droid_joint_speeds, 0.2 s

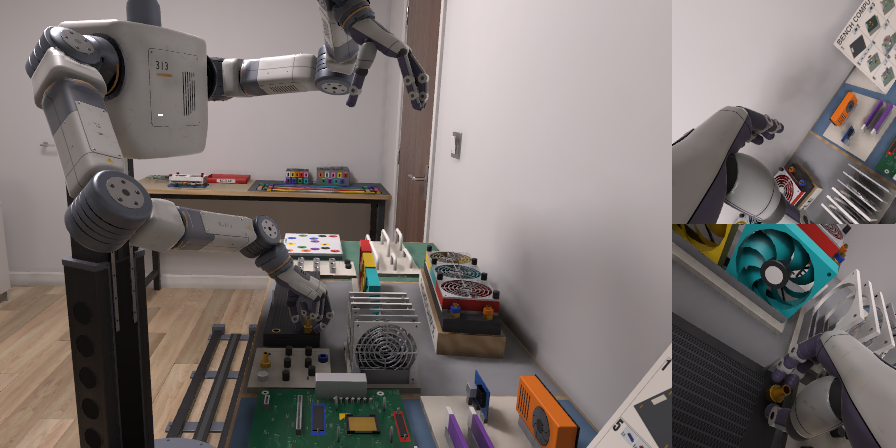R joints 45 25 -92 97 9 -58 71, 461 -4 846, 1 0 -100, 93 38 1, 23, tips 15 28 124, 24 66 126, 6 66 125, -10 40 66, -21 39 58. L joints 93 4 -68 76 52 -98 63, 623 -61 1314, 0 0 -100, -100 0 0, 96, tips 15 12 123, 21 -106 124, 4 -106 125, -13 -107 122, -28 -104 102. Torso joints 861. Base. Camera 888 -906 1299, -37 90 -22, 92 39 3

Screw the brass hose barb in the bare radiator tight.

[0.00, 0.01, 0.00, 0.00, 0.00, 0.02, 0.00, 0.78, 0.003, 0.012, 0.000, 0.000, -0.016, 0.000, 0.003, -0.010, 0.003, 0.000, 0.000, 0.000, 0.000, 0.000, 0.000, 0.00, -0.02, -0.01, -0.03, 0.00, 0.01, -0.01, 0.00, 0.000, 0.000, 0.000, 0.000, 0.000, 0.000, 0.000, 0.000, 0.000, 0.000, 0.000, 0.000, 0.000, 0.000, 0.000, 0.000, 0.000, 0.000, 0.00]
